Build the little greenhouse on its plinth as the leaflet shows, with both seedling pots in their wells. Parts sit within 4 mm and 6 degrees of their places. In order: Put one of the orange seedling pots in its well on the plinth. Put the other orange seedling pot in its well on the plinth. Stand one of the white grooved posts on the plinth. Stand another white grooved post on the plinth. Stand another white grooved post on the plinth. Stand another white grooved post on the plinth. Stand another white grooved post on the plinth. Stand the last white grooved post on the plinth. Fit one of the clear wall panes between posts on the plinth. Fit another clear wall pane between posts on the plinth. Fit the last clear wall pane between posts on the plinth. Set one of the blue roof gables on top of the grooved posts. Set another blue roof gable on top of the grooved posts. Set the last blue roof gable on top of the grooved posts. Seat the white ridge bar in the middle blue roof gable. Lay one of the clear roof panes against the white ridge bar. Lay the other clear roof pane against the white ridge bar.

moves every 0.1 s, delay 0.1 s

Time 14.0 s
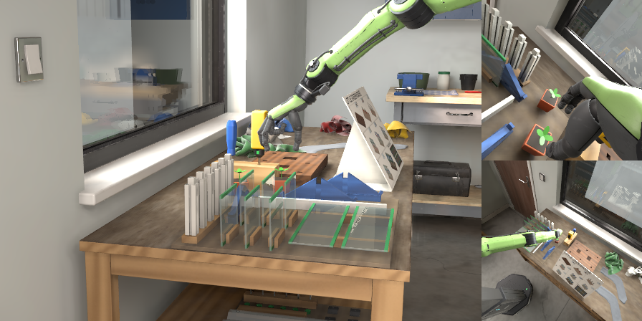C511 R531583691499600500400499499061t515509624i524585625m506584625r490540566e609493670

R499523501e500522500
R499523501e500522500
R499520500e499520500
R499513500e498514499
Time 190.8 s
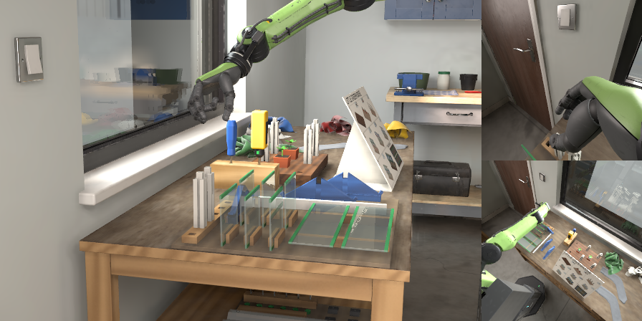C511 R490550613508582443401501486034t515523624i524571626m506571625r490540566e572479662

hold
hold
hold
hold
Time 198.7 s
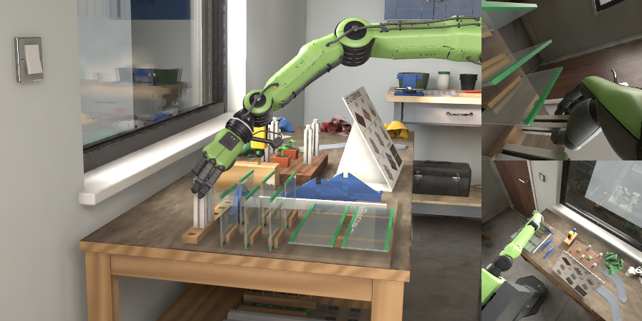C511 R483590605444582514475500403020t515529624i524564625m507564625r490540560e570511649

R500498500m500498499r500501498
R500493500e500493499
R500487500e500487499
R501482500e500482500
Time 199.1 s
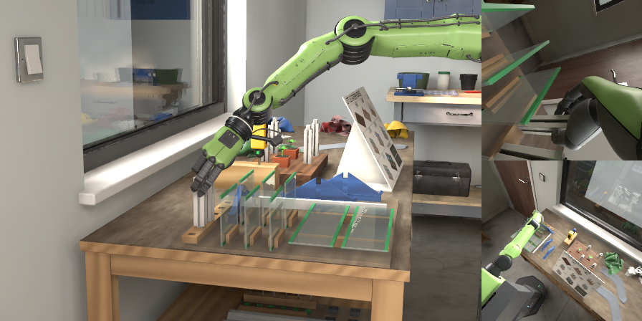C511 R483587605445582514475500403021t515529624i524564625m507564625r490541558e570508649

R501477500e500479499
R501474500e500477499
R501472500e500476498
R501473500e500477498
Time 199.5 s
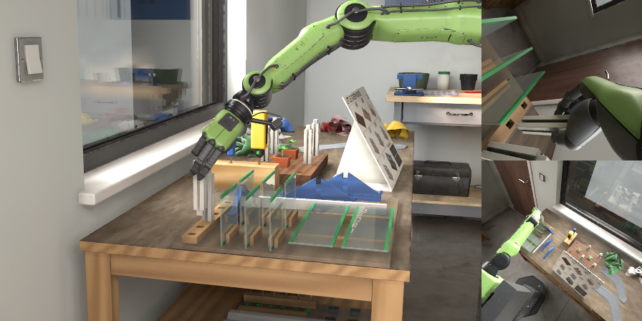C511 R483577605445582514475500403021t515529624i524564625m507564625r490541558e570499649

R502474501e500477499
R503476501e500478499
R503476501e500478500
R503476501e500478500
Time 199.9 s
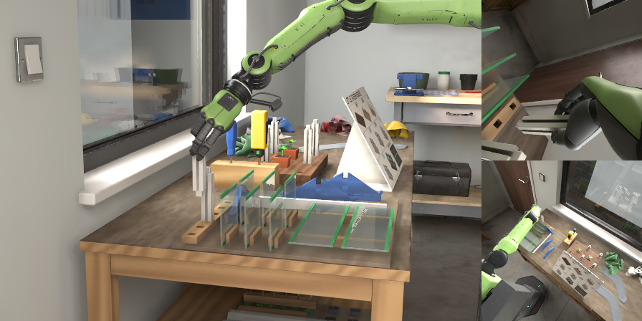C511 R483566605445582514475500403021t515529624i524564625m507564625r490541558e570489649

R502474500e500477499
R503475500e500477499
R503476501e500478499
R503477501e500478500
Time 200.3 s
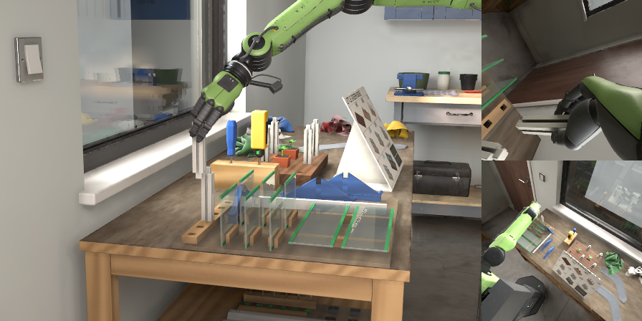C511 R483556605445582514475500403021t515529624i524564625m507564625r490541558e570479649

R502475501e500478499
R502475501e500477499
R502475501t502506499r500501500e500478499
R503475501e500477499
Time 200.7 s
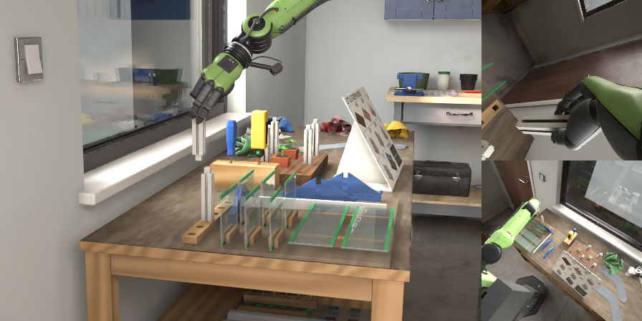C511 R483546605445582514475500403021t515529624i524564625m507564625r490542558e570469649

R503476501e500478499
R503476501e500478499
R503478501e500478500
R502481500e500479501
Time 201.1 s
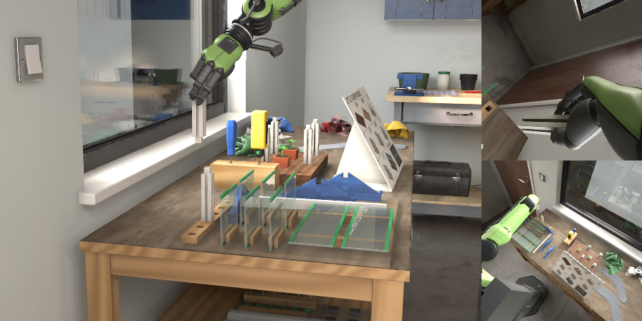C511 R483537605445582514475500403021t516529624i524564625m507564625r490542558e570459649

R502487500e500485501
R501493500e500492500
hold
R499499500
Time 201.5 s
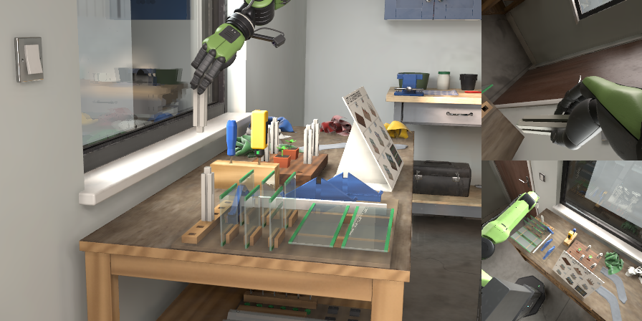C511 R483533605445582514475500403021t516529624i524564625m507564625r490542558e570455649

hold
hold
hold
B497500500
B488500500
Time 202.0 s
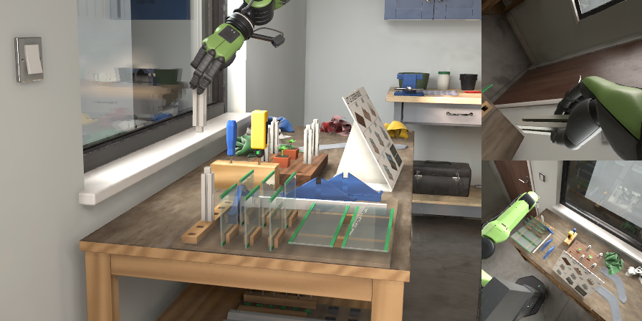C511 R483533605445582514475500403021t516529624i524564625m507564625r490542558e570455649

Rt500506499m499498500 B473500500
B459500501
B449500501
B442500501
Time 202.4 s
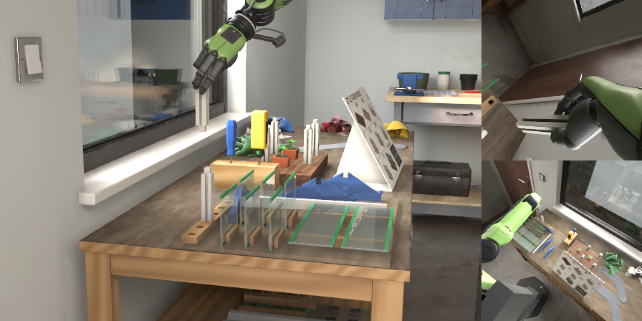C511 R485534617445582515475500403021t515529624i524564625m506564625r490542558e573455665

B440500501
B442500501
B449500501
B459500501
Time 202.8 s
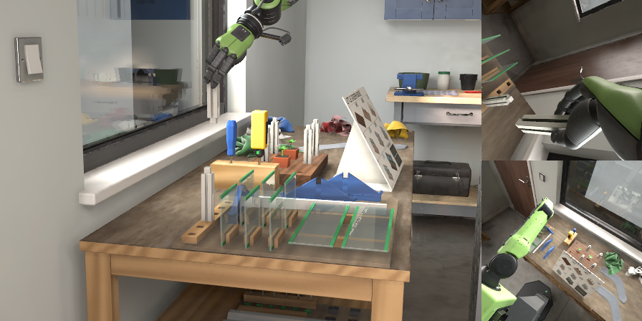C511 R490533643444582514475500403021t515529624i524564625m506564625r490542558e577455689

B472500501
B486500500
B491500495
B483500486
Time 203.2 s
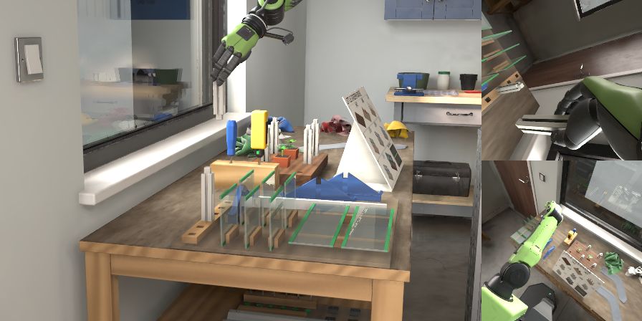C511 R492533654444582514475499403021t515529624i524564625m506564625r490542558e578455698

B468501474
R501498509 B455501464
B446502458
R502497508 B441502455
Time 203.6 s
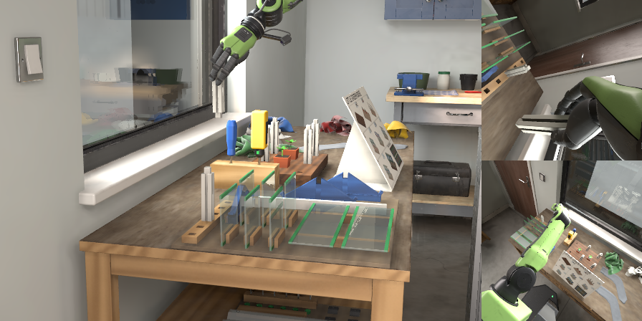C511 R491534685446582519467501406021t515529624i524564625m506564625r490542558e582455728

B442502455
Rt499506499 B446502459
B454502464
R500500497 B465501473
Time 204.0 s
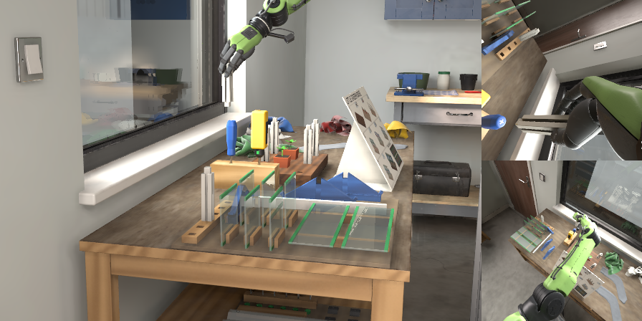C511 R496533738449582525455500411021t514529625i524564625m506564625r490542558e591455766

B479500485
R499500494
hold
hold
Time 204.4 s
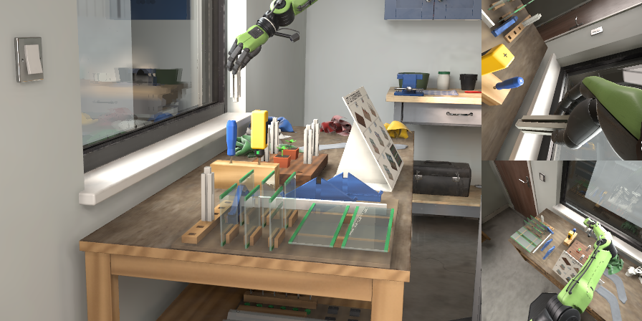C511 R500533754450582527452499412020t514529625i524564625m506565625r490542558e594455774

hold
hold
R502499504
Rt501506498i500497500m500497499
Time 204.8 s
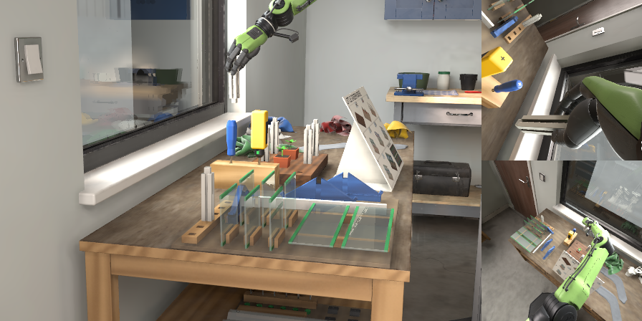C511 R499533753450582528452500412020t514529625i524564625m506565625r490542558e594455774

hold
hold
hold
R504501500502496499500
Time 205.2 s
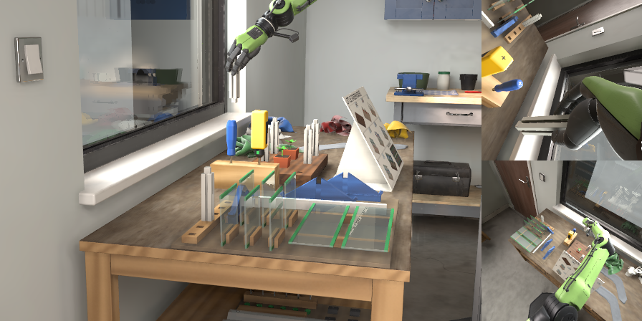C511 R499533753450582528452500412020t514529624i525564626m506564625r490542558e594455774

R508503497503491497500
R511504494504487496500
R512504493505484496500
R513504494505483495500
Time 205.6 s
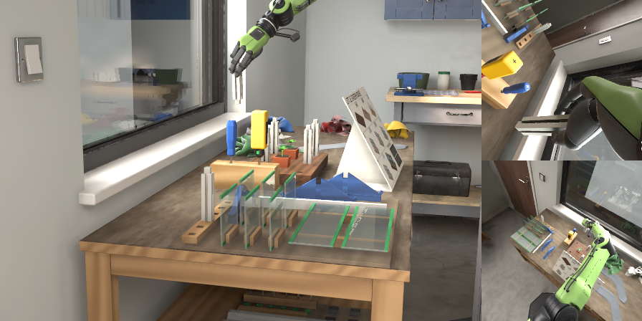C511 R502534751450583525462505407020t514529624i525564626m506564625r490542558e594455774

R515503495505483495500
R515503495504483496500
R515502494503483497500
R515502494503483496500
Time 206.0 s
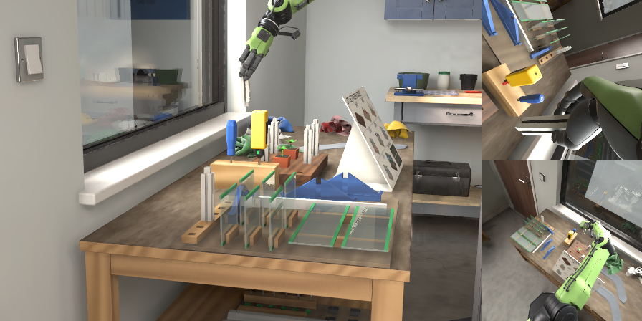C511 R509536748449584517491514401020t514529624i525564626m506564625r490542558e594455774

R515500495503483496500
R516500495502482497500
R516500495501482497500
R516499496501483497500t502505499i499496499
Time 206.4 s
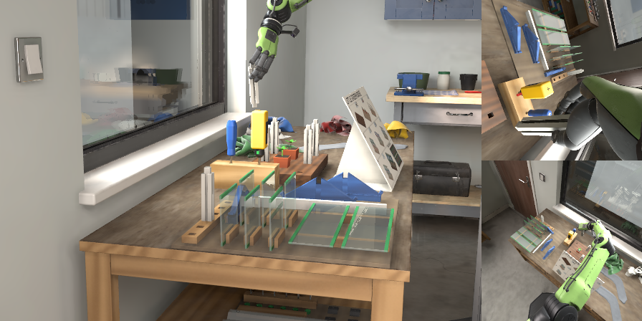C511 R515537746450586507518518403020t514529624i525564626m506564625r490542558e594454774

R517498497500483497500
R517497496500482497500
R517497496499482498500
R517496497499482498500
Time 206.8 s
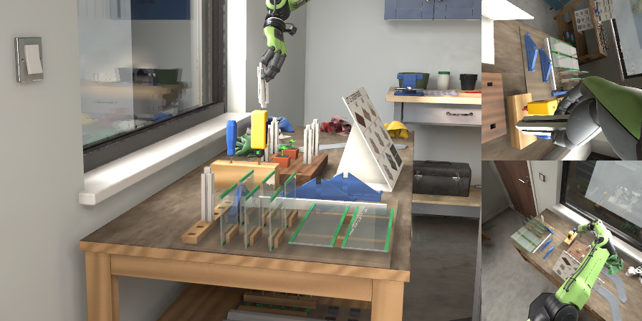C511 R522536744453588494543517411020t516529624i524564626m506564625r490542558e594454774

R518496498498482498500
R518495498497483498500
R518494498497483498500
R518493498497483498500
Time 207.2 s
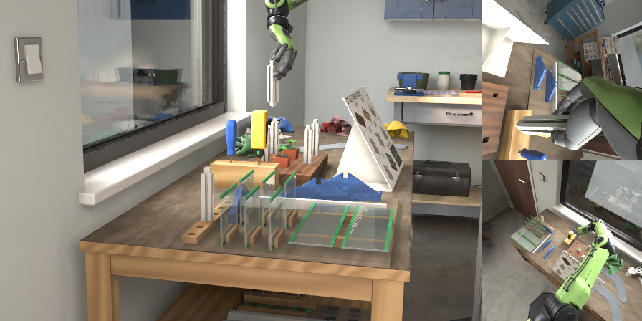C511 R529535742458589481563513423020t516529624i524564626m506564625r490542558e594454774

R518492498496483498500
R518491498495483498500
R518491499495483498500t499506499
R518490500494483498500
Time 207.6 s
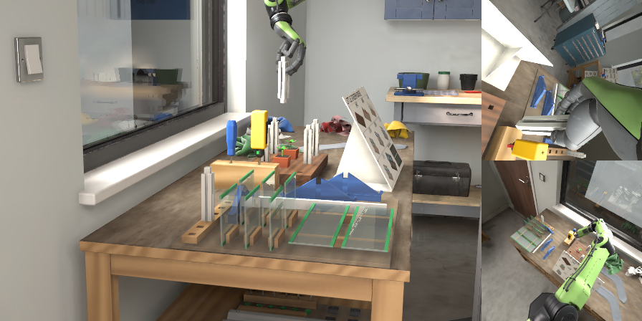C511 R537531741469588464582506444020t516529624i524564626m506564625r490542558e594454773

R518490500493484498500
R516490500493485498500
R515490501494486499500t501506499
R512492501495489499500
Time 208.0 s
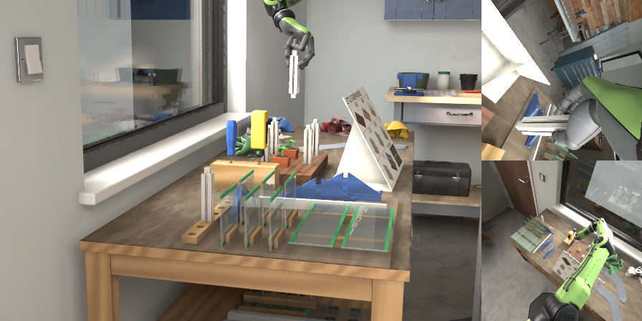C511 R545527740481584450593500464020t514529624i524563626m506564625r490542558e594454773

R508494500497493499500
R504497500498497499500
hold
hold
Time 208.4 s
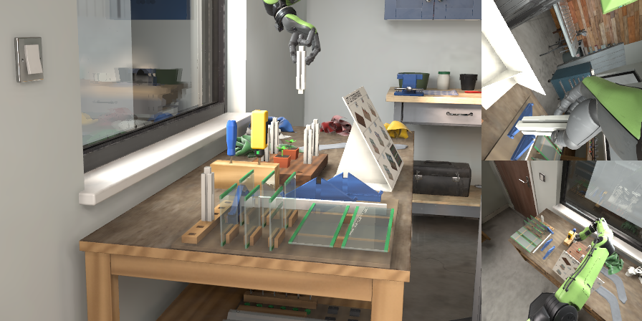C511 R548525740486582444596498472020t515529625i524563626m506564625r490542558e594454773

hold
hold
R500504499e500505499
R500510499e500511499
R500515500e500516499
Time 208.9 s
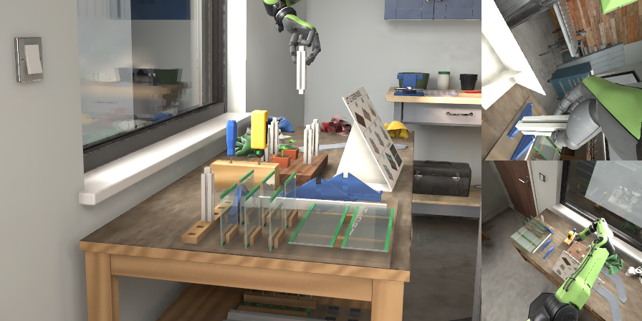C511 R548526740486582444596497472020t515529625i524563626m506564625r490542558e594457773

R500518500e500519500
R500523500e500521500
R500527500e500523501
R500527500e500523501
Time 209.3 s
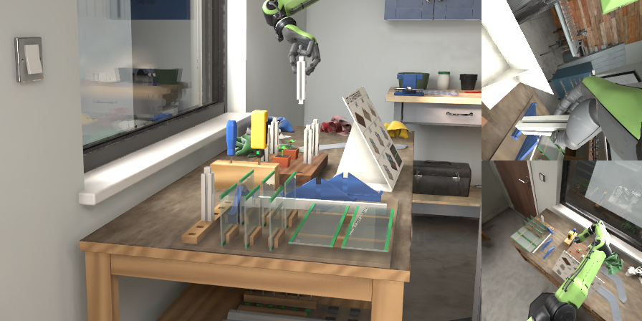C511 R548534740486582444596497472020t515529625i524563626m506564625r490542558e594463773

R499524500e500522500
R499523500e500522500
R499522500e500522500
R500522500e500522500
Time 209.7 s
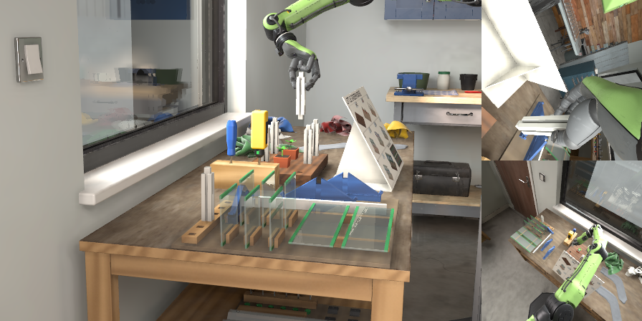C511 R548546740486582444596498472020t515529625i524563626m506564625r490542558e594476774

R500523500e500522500
R499524500e500522500
R499523500e500522500
R500522500e500522500
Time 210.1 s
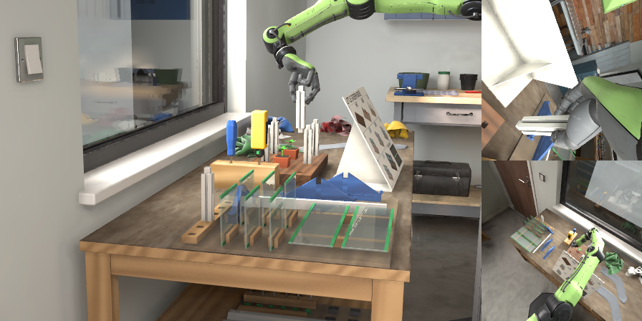C511 R548556740485582445596498472020t515529625i524563626m506564625r490542558e594486774

R500523500e500522500
R499522500e500522500
R499522500e500522500
R499523500e500522500
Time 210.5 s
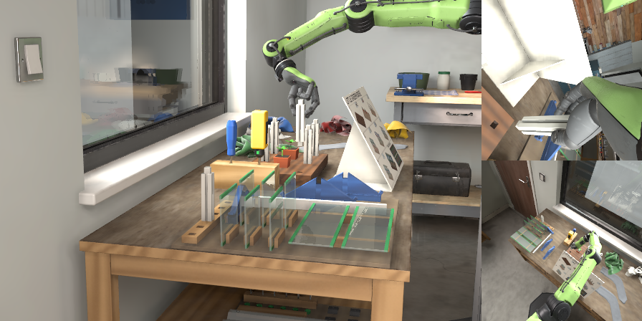C511 R548566741486582444596498472020t515529625i524563626m506564625r490542558e594496774

R500524499e500522500
R500523500e500522500
R499522500e500522500
R499519500e500521499
